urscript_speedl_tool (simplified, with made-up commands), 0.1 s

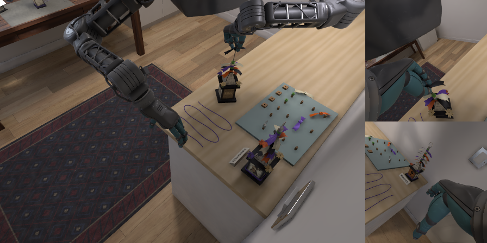R -42 596 428, 0 100 -1, 90 0 -43, 96, tips 15 -12 123, 21 106 124, 4 106 125, -13 107 122. L 219 532 798, 18 98 9, 42 1 -91, 7, tips 15 -36 125, 24 -56 126, 6 -59 125, -10 -41 61. Base. Camera 1612, 1 79 62, 100 -1 0

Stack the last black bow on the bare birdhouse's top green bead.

right: speedl(in_tool([0.000, 0.000, 0.000, 0.00, 0.00, 0.00]), a=5)
right: rq_move(0)
right: set_thumb([0.000, 0.000, 0.000])
right: set_index([0.000, 0.000, 0.000])
right: set_middle([0.000, 0.000, 0.000])
right: set_ring([0.000, 0.000, 0.000])
left: speedl(in_tool([-0.002, 0.000, 0.011, 0.00, 0.00, 0.00]), a=5)
left: rq_move(255)
left: set_thumb([0.000, 0.000, 0.000])
left: set_index([0.000, 0.000, 0.000])
left: set_middle([0.000, 0.000, 0.000])
left: set_ring([0.000, 0.000, 0.000])
set_base([0.000, 0.000, 0.00])
